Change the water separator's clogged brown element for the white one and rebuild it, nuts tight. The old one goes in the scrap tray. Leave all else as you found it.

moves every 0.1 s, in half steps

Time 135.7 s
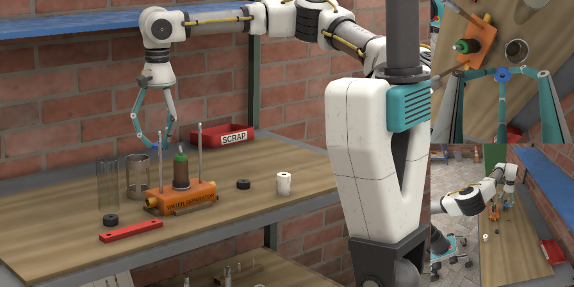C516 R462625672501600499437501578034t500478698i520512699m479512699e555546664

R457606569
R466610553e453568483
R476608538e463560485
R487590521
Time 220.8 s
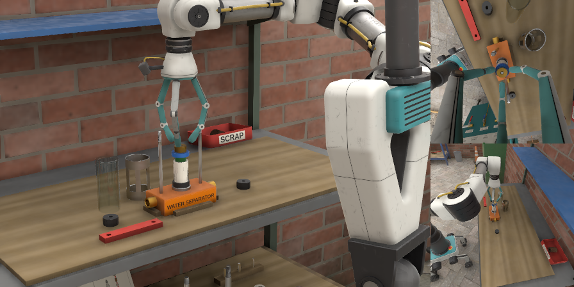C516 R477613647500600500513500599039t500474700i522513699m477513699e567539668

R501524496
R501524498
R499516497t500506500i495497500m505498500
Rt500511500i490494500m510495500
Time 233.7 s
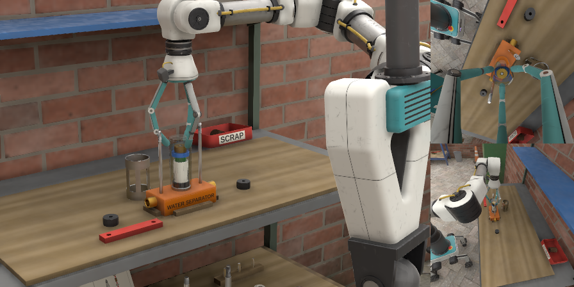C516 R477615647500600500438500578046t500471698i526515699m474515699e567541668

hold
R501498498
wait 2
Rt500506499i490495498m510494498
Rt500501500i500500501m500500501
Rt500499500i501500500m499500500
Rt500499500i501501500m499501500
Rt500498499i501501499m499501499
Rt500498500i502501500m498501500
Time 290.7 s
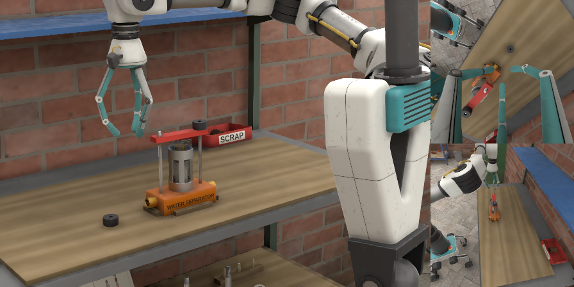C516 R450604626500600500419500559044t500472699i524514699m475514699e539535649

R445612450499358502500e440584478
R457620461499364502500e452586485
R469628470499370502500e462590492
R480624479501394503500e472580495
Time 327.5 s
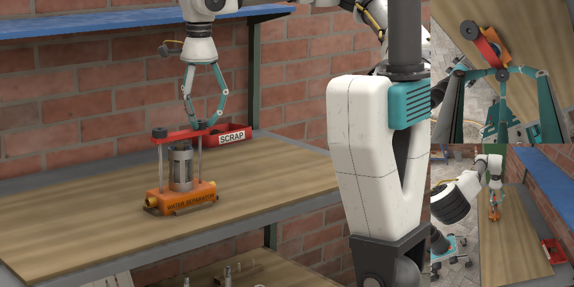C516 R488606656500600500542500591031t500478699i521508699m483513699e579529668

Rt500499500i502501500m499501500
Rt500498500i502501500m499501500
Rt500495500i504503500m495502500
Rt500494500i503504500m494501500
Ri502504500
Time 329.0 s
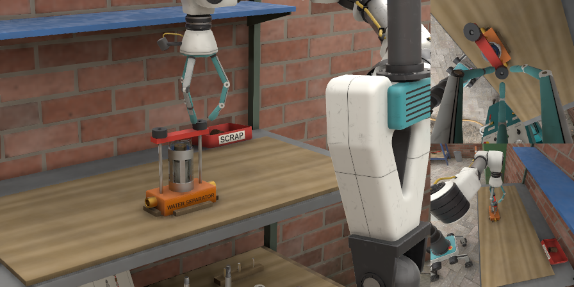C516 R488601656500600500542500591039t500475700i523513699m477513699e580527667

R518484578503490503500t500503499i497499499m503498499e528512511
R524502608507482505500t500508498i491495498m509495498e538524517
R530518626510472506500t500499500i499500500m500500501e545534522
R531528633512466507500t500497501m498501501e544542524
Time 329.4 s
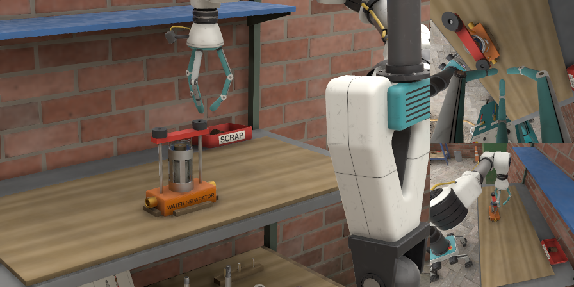C516 R491600672498600503535498594025t500481698i517509698m484509699e585530669

R532534631514460508500e547544523
R532538631517460507500e546544520
R530540630517458507500i501500501e542546519
R531542628517458505500e535542516
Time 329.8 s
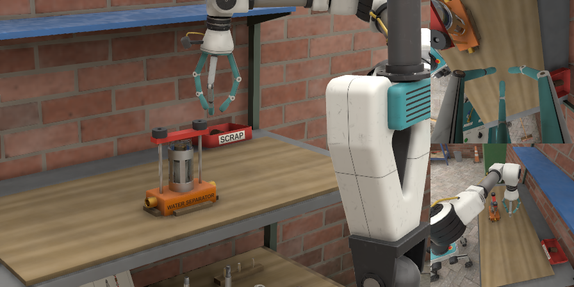C516 R496606694493599509513492599034t500477700i520512699m480511699e593537672

R531542628517458505500e531542514
R531544628520460504500e530540512
R529544628520460504500e523542511
R531546628520460504500e517540511
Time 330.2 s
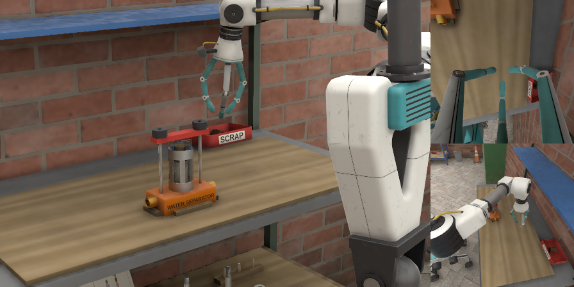C516 R500614716487598516491483598034t500477700i521512700m480511699e597543674

R529546628521460502500e509540510
R531548628521460502500e503538510
R529548628522460500500
R529548628522460500500
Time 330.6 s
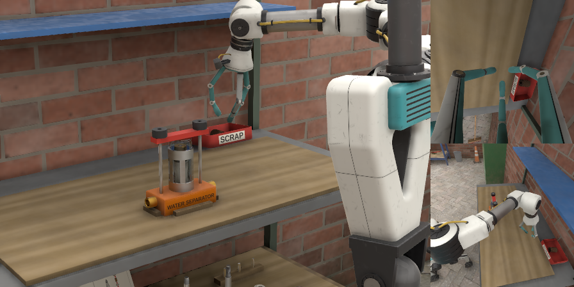C516 R505622738482596522469473591034t500477700i521512700m480511699e599549676

R528550625523460501500
R528550625523462501500
R528552625522466500500e455540504
R527552623518472498500e434544499
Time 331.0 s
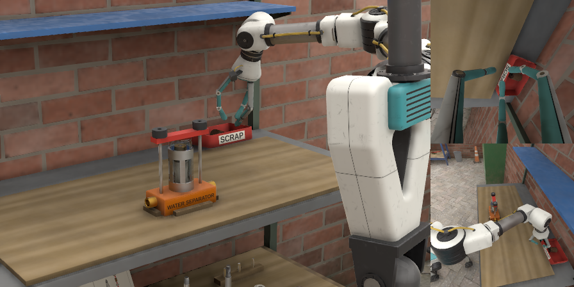C516 R509630759477593529451463579034t500477700i521512700m480511699e596555677

R519544604513482499500
R514536579509490499500
R508522544
hold
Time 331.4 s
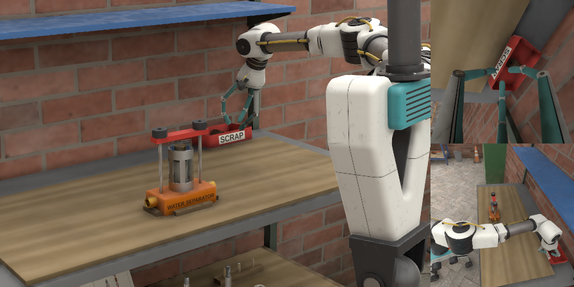C516 R511637775475592531444460573034t500477700i521512700m480511699e584561676

R504500501503500499500
hold
hold
hold
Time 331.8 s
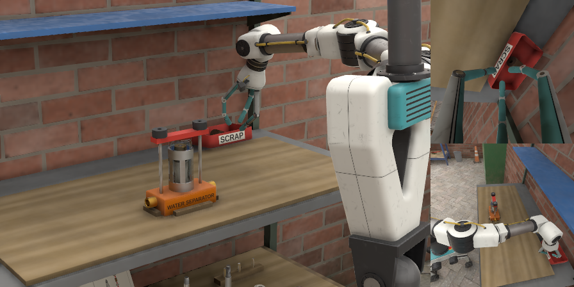C516 R512638776475591532444459572034t500477700i521512700m480511699e583562676

hold
hold
R504494491
hold
hold
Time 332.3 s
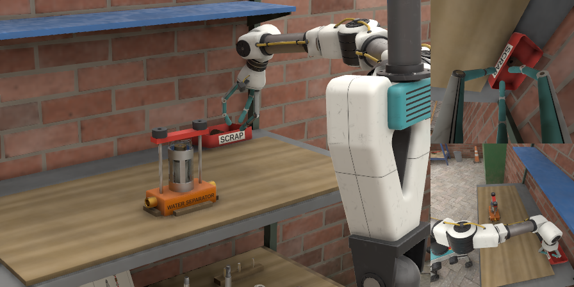C516 R512638775475591532444459572034t500477700i521512700m480511699e584562676

hold
hold
R498510506502498501500
R497524514504496501500
R497538514
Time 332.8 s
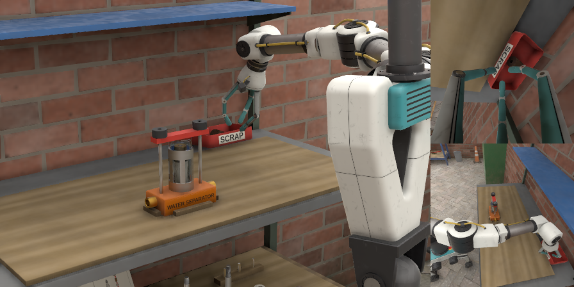C516 R511639777475591532444459572034t500477700i521512700m480511699e582563676

R498542506
R503534499502498501500
R502524494
R506512490
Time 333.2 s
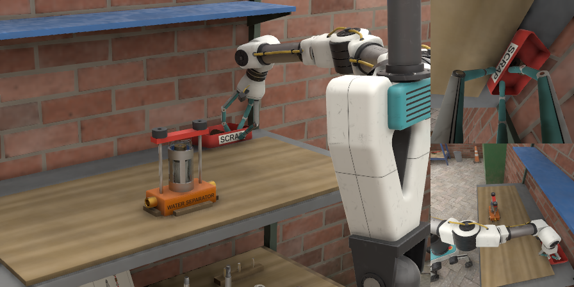C516 R511646778474591533443458570034t500477700i521512700m480511699e579567676

R511502483
R516494476499504502500
R517492474499508504500
R513494479
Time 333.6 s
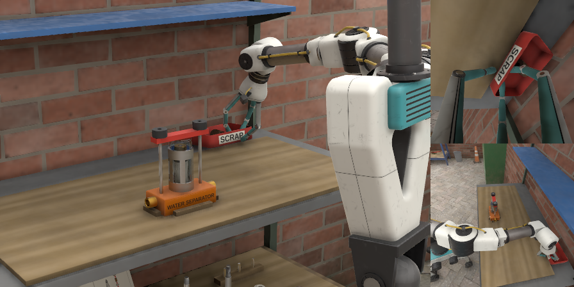C516 R513646776473591533444458571034t500477700i521512700m480512699e586566677

R508496486
hold
hold
hold
hold
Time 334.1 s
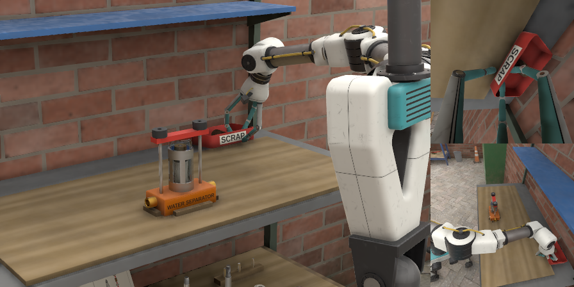C516 R513646775473591533446458573034t500477700i521512700m480512699e588566677

R508494486499504502500e504496501
R514492480497508503500
R522492472496512505500
R524492467496514505500
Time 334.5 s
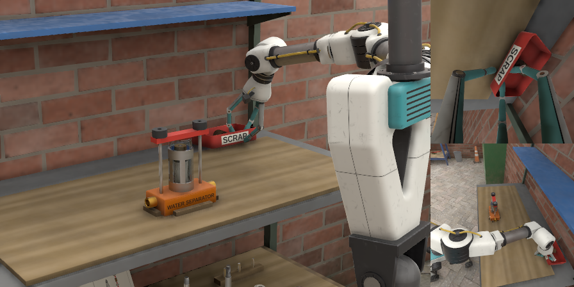C516 R516646773473591533450458575034t500477700i521512700m480512699e592564677

R523494468496514505500
R521494470496512505500
R515494478
Ri499500499
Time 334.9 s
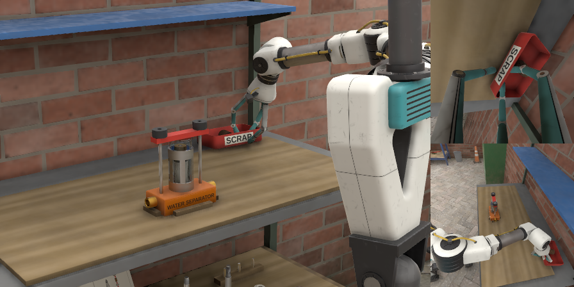C516 R518645769473591533456458579035t500477700i521512700m480512699e600562677

hold
R500496494i499499499
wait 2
Ri500499500
R501490496
R498478499
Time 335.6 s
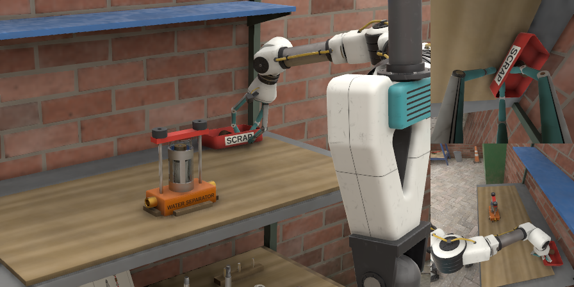C516 R519645769473591533456458579034t500477700i520512699m480512699e601562677

R498458499
R498436499
R499424480t500494500i505503500m495503500e506472500
R504422448497500497500t500489500i510506500m490506500e529466497
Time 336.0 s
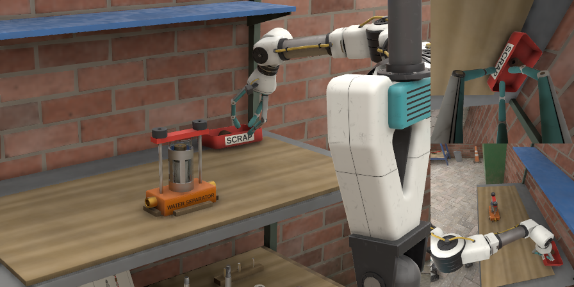C516 R518638769473591533456458579037t500475700i521512699m479512700e601560677

R506424414494500493500t500485500i514508500m486508500e545462494
R508426393488500491500t500484500i515509500m486508500
R508426387485500488500t500484500i515509500m485508500
R508428387484500487500t500484500i515509500m485509500
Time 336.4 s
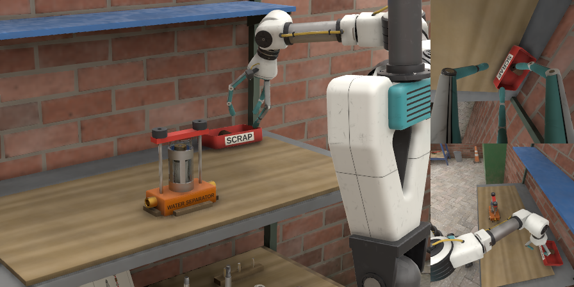C516 R519626754477593529454464581079t500454700i540523699m461523700e610553676

R507428386484500487500t500484500i514508500m485509500
R508426387484500487500t500483500i514508500m485509500
R509426385484500487500t500483500i515508500m485508500e512466492
R507426384484500487500t500484500i515509500m486508500
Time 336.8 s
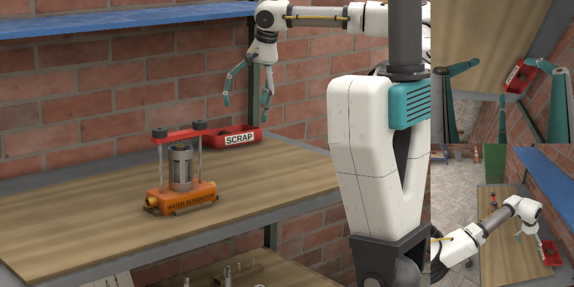C516 R521615736483596521452474584125t500431700i559534700m440534700e614549675

R506432393485500488500t500484500i515509500m486508500
R507442408488500491500t500484500i514508500m486509500
R505458433t500484500i514508500m486509500
R505476461
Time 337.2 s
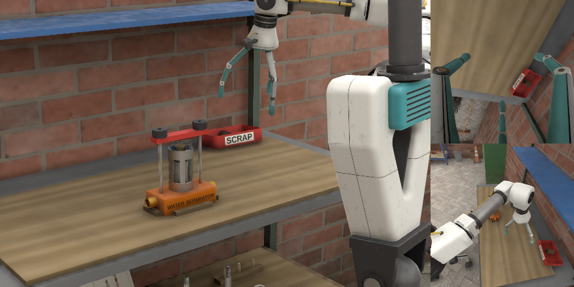C516 R522605720488598514451482585171t500408700i579546700m421546700e615544673

R503488482
Rm499500500
hold
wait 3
R498498499
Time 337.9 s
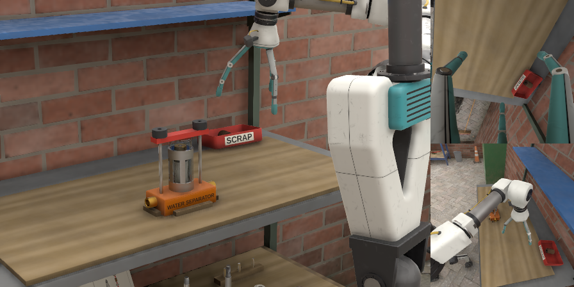C516 R523604718489598514451483586175t500404700i583548700m417548700e616544673

hold
R498498499
hold
hold
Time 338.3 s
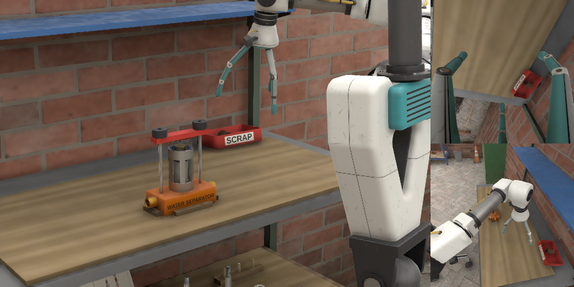C516 R522604719489598513451483586175t500404700i583548700m417548700e615544673

hold
hold
hold
hold
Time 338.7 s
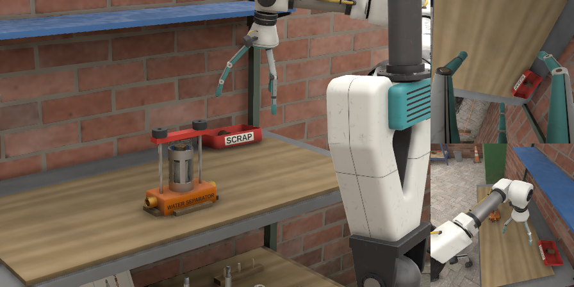C516 R522604719489598513451483586175t500404700i583548700m417548700e615544673

hold
hold
hold
hold
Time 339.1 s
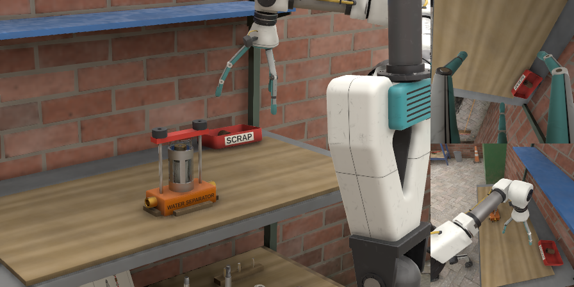C516 R522604719489598513451483586175t500404700i583548700m417548700e615544673

done
